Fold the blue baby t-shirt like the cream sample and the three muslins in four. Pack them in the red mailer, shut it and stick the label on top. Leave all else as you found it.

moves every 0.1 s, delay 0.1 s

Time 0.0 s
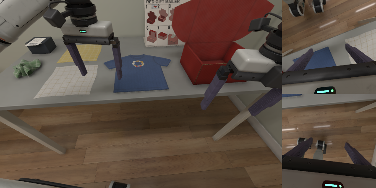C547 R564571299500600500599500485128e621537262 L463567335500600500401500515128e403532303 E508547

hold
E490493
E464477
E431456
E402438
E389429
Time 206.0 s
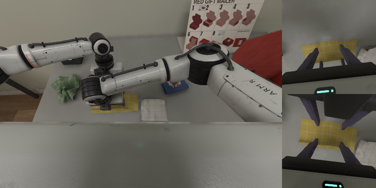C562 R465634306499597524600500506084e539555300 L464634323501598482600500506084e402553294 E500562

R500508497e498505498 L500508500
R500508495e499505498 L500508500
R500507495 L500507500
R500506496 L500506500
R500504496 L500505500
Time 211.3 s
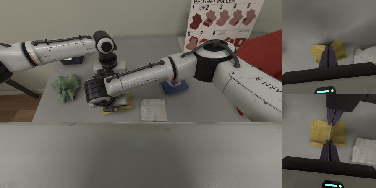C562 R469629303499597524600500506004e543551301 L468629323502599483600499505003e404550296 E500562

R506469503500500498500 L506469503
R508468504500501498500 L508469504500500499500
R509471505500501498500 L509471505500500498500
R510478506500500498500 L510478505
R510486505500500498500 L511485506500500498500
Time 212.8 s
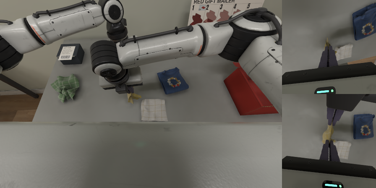C562 R490611313513596525599485506004e557539305 L489611333515597484599486505003e417545302 E500562

R524501510500500497500 L524500510500500497500
R525500511500500497500 L525499511500500496500
R526500511500500497500 L526500511501500496500
R527500511500501497500 L527500512501500497500
R529500512500500497500 L529500513501499497500
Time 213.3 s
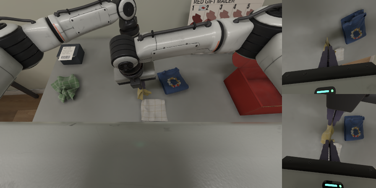C562 R502611318517595525598481506004e565538305 L501611338520596483598480505003e427546304 E500562

R530500512500500496500 L530500513501500497500
R531500513500500496500 L531500513501500497500
R529500512500500497500e521494496 L530500512501500497500
R518500507e514494497 L519500508
R506500502
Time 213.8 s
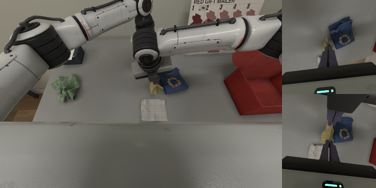C562 R518611325523594525597475506004e577536304 L517611344525595484597475505003e444546305 E500562

L499500501500499499500
hold
L500500500
hold
hold
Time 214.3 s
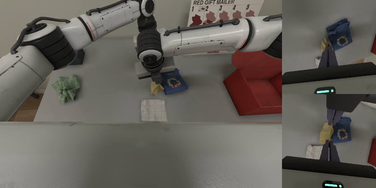C562 R520612326523594525597475506004e578536303 L519612345526595484596474506003e446546305 E500562

hold
hold
hold
hold
hold
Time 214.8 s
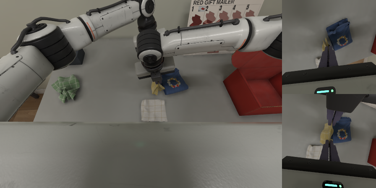C562 R520612326523594525597475506004e578536303 L519612345526595484597474506003e446546305 E500562

hold
hold
hold
hold
hold
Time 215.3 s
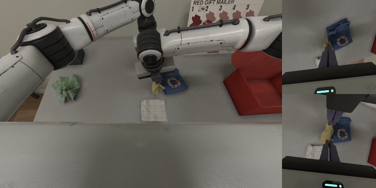C562 R520612326523594525597475506004e578536303 L519612345526595484597474506003e446546305 E500562

hold
hold
hold
hold
hold
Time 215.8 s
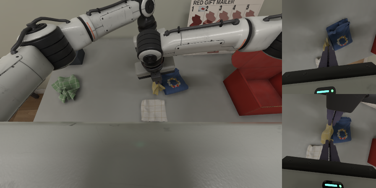C562 R520612326523594525597475506004e578536303 L519612345526595484597474506003e446546305 E500562

hold
hold
R499506500500500498500 L499506500500500498500
R497513500501500497500 L498513500500500497500
R496514500501500496500 L496514500500500496500
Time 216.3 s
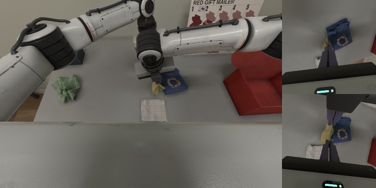C562 R520613326524594525596474506004e577537304 L519613345527595484596474505003e445547305 E500562

R495511500500500497500 L495511500500500496500
R494508499500500498500 L494508500501500497500
R492507499500500498500 L492507499500500498500
R490505499500500498500 L490505499
R488504499 L489504499500500498500
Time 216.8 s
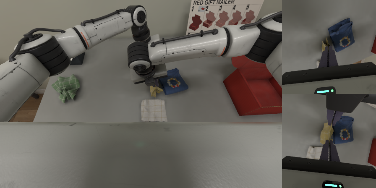C562 R517619325529592526595468505004e570540305 L516619345532593484595468505003e439552304 E500562

R488504499500500499500 L489504499
R488505499500500498500 L488505500500500498500
R489507499 L488506500
R489508499 L488508499
R489508500 L488509499
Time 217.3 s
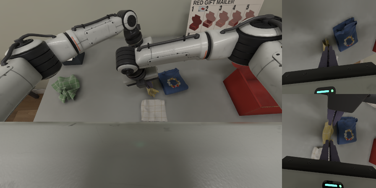C562 R510621325532591526594466505004e562543305 L509621345535592485594466505003e432554303 E500562

R488509500501500499500 L489509499500500499500
R488510499 L489510500
R488510499 L488510500500500499500
R489510500500500500500 L488510500500500499500
R489510499500500499500 L489510499
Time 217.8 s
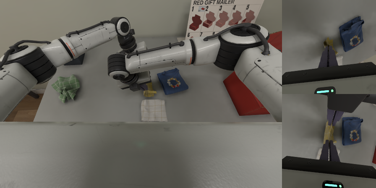C562 R504627325533591526593464505004e555546304 L503627344536592485593465505003e427557301 E500562

R488511499e484505497 L489511499
R488511499e485504497 L488511499500500499500
R489511499500499500500 L488511500
R489510499 L489510500500500499500
R489509499500500499500 L490509499
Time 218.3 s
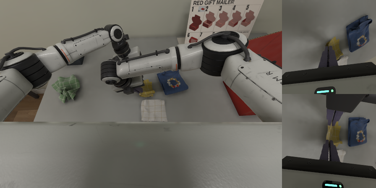C562 R498633324534590526593463505004e547550303 L497633344537592485593463505003e422561299 E500562

R489508500 L490508499
R489507499 L489507500
R490506499 L489507500e492500498
R490506500 L490506500
R490506500 L491505500
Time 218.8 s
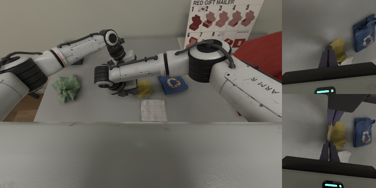C562 R491637324535590526592462505004e538553300 L490637344537591485593463505003e417562297 E500562

L495503499
R498501499
hold
L500500500
R500500500500500501505 L500500500500500500515
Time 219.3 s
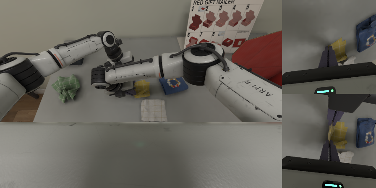C562 R489638324535590526592462505004e537554299 L488638343537591484593463505003e417562297 E500562

L499499500500500500506
R499499500500500501512 L498499500500500501513
R498499500
R497499500500500501507 L498500500500500501514
R497500500500500502500 L497500500500500502500
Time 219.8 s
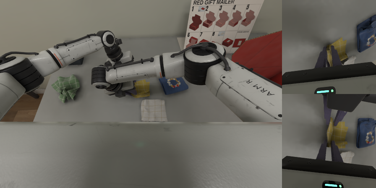C562 R489638324534590526593464505023e537554299 L488638344537592485593464505023e416562297 E500562

R496500500500500503507 L496500500500500503507
R496500500500500504500 L496500499500500504500
R496500500500500504500 L496500499500500504500
R496500500500500504500 L495500500500500504500
R495500500500500504500 L494500500499500504500
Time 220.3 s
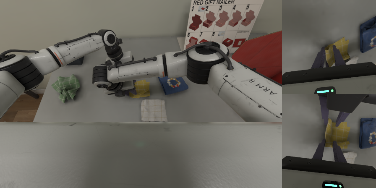C562 R487638324528592526595470505030e539554300 L486638343531594485595470505030e417561297 E500562

R493501499499500505500 L494500500499500504500
R492501499499500505500 L494501500500500505500
R492501500500500505500e502498501 L492501499500500505500
R490500500500500505500 L490500499500500506500
R489500499500500506500 L488500500500500506500
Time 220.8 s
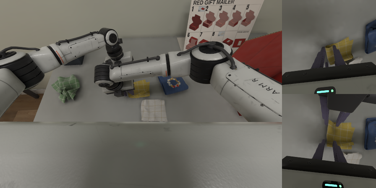C562 R483638324520595526597478505030e541554300 L482639343522596484597478506030e418559298 E500562

R488500499499500506500 L487500499500501506500
R487500499499500506500 L486500499499500506500
R486500499500500506500 L487500499499500505500
R489500499500500506500 L489500499499500506500
R491499500500500506500 L491499500500500506500
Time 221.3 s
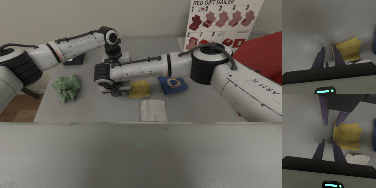C562 R476638323509596525599489505030e542555300 L475639343512598483599489505030e418558299 E500562

R493495500500500505500 L493495500500500505500
R494491499500500504505 L494491499500500504505
R495485499500500503500 L495485499500500503500
R496482500499500503500 L496482500500500503500
R498488500 L498487501
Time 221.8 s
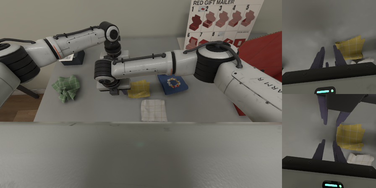C562 R472632323501597524600498505035e546554301 L471633343503599483600497506035e418554300 E500562

R500496500500500500497 L499496500499500501497
R500500500
hold
hold
hold
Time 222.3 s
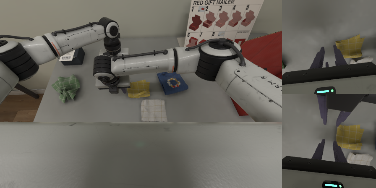C562 R472631323501597524600498505032e546553302 L471632343503598483600498506035e418553301 E500562

hold
hold
hold
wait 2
R501494497499495501505 L493491500501500500500
R503487495498490502500 L485482501503500501505
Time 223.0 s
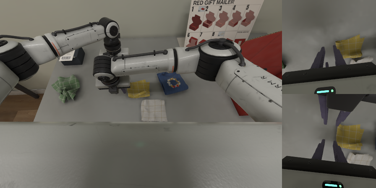C562 R472631323500597524600498506032e546553301 L471631342503598483600498505032e418553300 E500562

R505484495497489502500 L480479502503500501500
R504486495497489501500 L479481501503500501508
R503488494497488501500 L477485501503500501500
R503489494497488501504 L475490501503500501509
R503491494499487501500 L472495500
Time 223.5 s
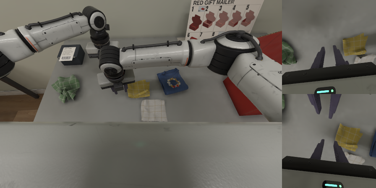C562 R474624319492598518596502528041e553550303 L459621343501599489600500506041e407548298 E500562

R503492495501486502500 L469498500501500500500
R503493495502485503500 L464499499501500500500
R502493494502485503500 L459499499502500500503
R502493494502485503500 L455499499
R502493495502485503505 L453499499501500501500
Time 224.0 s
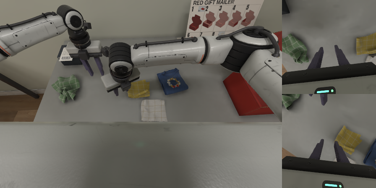C562 R475619316483597518585505553041e561548304 L440620343501600493600500506044e394547291 E500562

R503494495502485503500 L452500499502500501500
R502494495502485503503 L451500499502500500503
R502494495502485503500 L450499499
R502494495502485503500 L450499499501500500500
R502495495502485503500 L452500498502500501500
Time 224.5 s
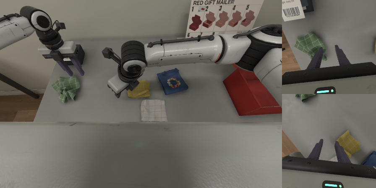C562 R477616314472595515566507575046e570547304 L413620343501600495600499506047e381545279 E500562

R502495495502486503500 L455500498502500501503
R502495495502485503500 L458499499502500501500
R502496495502485503503 L462500499502500500500
R501497495502485503500 L467500499
R501497494502485503504 L472500499501500500500
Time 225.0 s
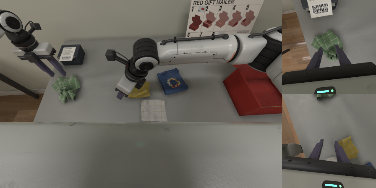C562 R478613311463592510541506591045e577546302 L390620342500600499600500505050e374544270 E500562

R502497495502485503500 L477503500501500501500
R501497495502485504500 L480506500501500501505
R501498496502485503500 L483511499
R501498495502485503500 L485515499e499501501
R500499496502485503505e508500499 L487518499
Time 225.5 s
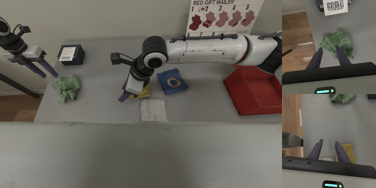C562 R478611308455590502511504599048e583546301 L378624342500600500600500505050e373543268 E500562

R500499496502486503500e506498499 L489516501500500500505
R500499498502492502497e503498499 L494510500500500500497
hold
hold
R500500500499500500507 L500500500500500500507
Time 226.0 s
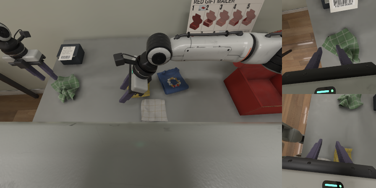C562 R478610307453588498497501600053e585545300 L375627342500600500600500505052e373544268 E500562

hold
R500500500
hold
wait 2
L500501500500492500500
L500502500500484500500
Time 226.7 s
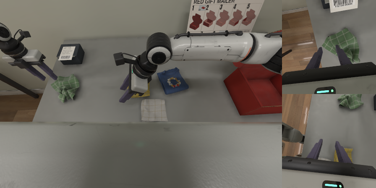C562 R478610307453588497497502600050e585545300 L375628341500600500600500510052e373544268 E500562

L499502499500481500500
L499502499500480500500
L499502499500480501500
L499502499500481501500
L499502499500481500500
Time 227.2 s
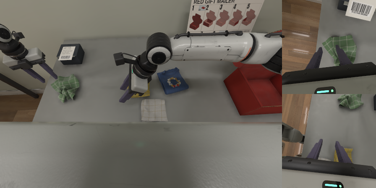C562 R478610307453588497497502600050e585545300 L374629341500600500589501545052e373545268 E500562

L499502499500481500500
L500501499501481500500
L500501499501481500500
L499502499500481500500
L499502499500481500500
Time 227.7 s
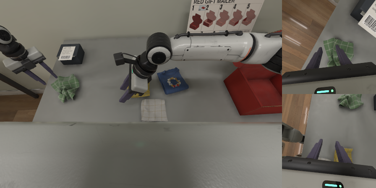C562 R478610307453588497497502600050e585545300 L374629341500600500570500572052e372545267 E500562

L500502498500481500500
L500502498500481500500
L500502499500481500500e500499502
L500502499500481500500
L500502499500481500500
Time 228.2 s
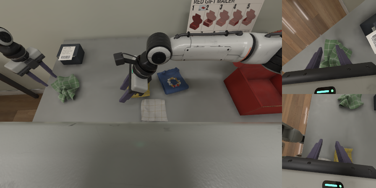C562 R478610307453588497497502600050e585545300 L374630340500600500540500592052e372545267 E500562

L500502499500481500500
L500501499500481500500
L500501498500481500500
L500502498500481500500
L501502498500481500500
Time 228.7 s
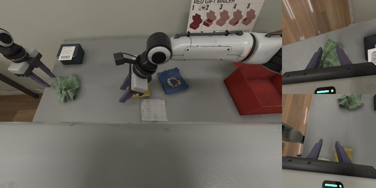C562 R478610307453588497497502600050e585545300 L374631339500600500504500600052e372546266 E500562

L501502498500481500500
L501501498500481500500
L501501499500481500500e499496499
L500502499500481500500
L500502499500481500500
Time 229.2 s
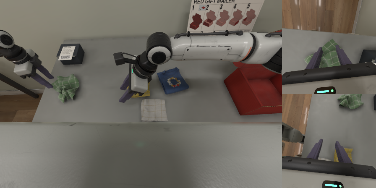C562 R478610307453588497497502600050e585545300 L374632338499600500468500595052e372545266 E500562

L500502498500481500500
L500502498500481500500
L500503499500481500500
L500503499500481500500
L501503500500482499500
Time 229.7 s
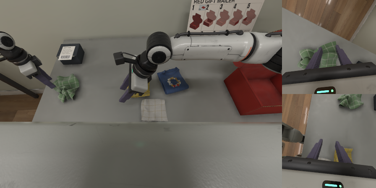C562 R478610307453588497497502600050e585545300 L374633337499600500433500575052e372546265 E500562

L500504500500489499500
L500506500500496500500
L500508500
L501509500
L501509500
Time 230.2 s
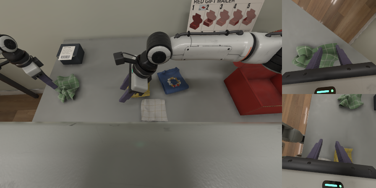C562 R478610307453588497497502600050e585545300 L374636337500600500426500567052e372547266 E500562

L500509500
L499509500
L500508500
hold
L500501500
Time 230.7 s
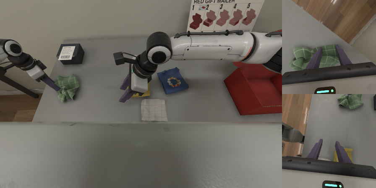C562 R478610307453588497497502600050e585545300 L375641338500600500426500567052e373549266 E500562

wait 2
L501501499500500500490
L501501499500500500490
L502502498500500500490
L502502498500500500490
L502502498500500500490
L501502498500500500490
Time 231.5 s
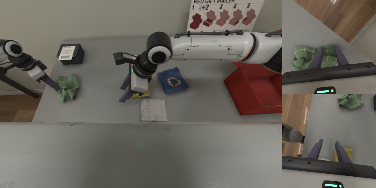C562 R478610307453588497497502600050e585545300 L375641337500600500426500567042e372549266 E500562

L501502498500500500490
L501502497499500500490
L501502497499500500496
L502502498500500500490
L502502498
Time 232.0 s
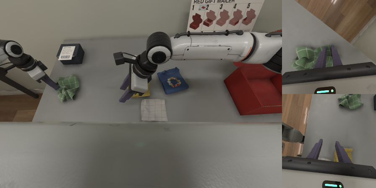C562 R478610307453588497497502600050e585545300 L376641336500600500426500567019e372549265 E500562

L502502497500500500495
hold
L502502498499500500495
L502502497
hold
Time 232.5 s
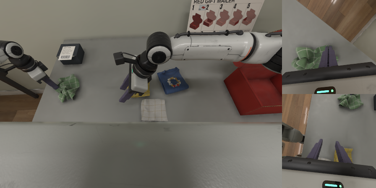C562 R478610307453588497497502600050e585545300 L377641335500600500426500567002e372548265 E500562

L501502498
hold
hold
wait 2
L500495499500501500500
L500488499
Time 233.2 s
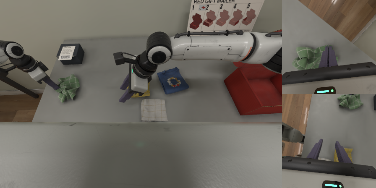C562 R478610307453588497497502600050e585545300 L378641335500600500426500567002e372548264 E500562

L501482500500501500500
L502480500500501500500
L502478500500501500500
L501478499500502500500
L503475499501504500500
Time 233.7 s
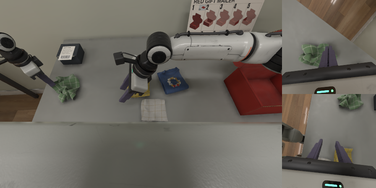C562 R478610307453588497497502600050e585545300 L378630335500600500428500569002e370545262 E500562

L504472498502507499500e494487491
L505468497503508499500
L506466497503508499500
L508463496503508499500
L509461495503508499500
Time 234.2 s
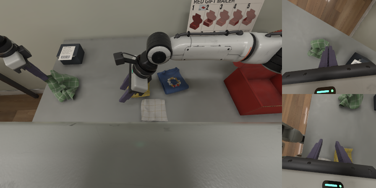C562 R478610307453588497497502600050e585545300 L381611333501600506438496579002e366538255 E500562

L509461495503508499500
L510462495503509499500
L511463494503509499500
L511465494503508499500
L512469494502508499500
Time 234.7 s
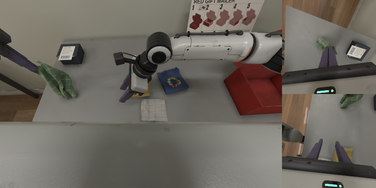C562 R478610307453588497497502600050e585545300 L387591330504599512451491587002e364534250 E500562

L513472494502508499500
L513475494503508499500
L514478493504509500500
L516479493504509500500
L518480492503509500500
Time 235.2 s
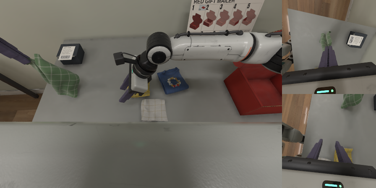C562 R478610307453588497497502600050e585545300 L394578327506598517464486592002e363532248 E500562

L519480492503508500500
L520481492504508500500
L522483490504509500500
L523484490503509501500
L525485490503509500500
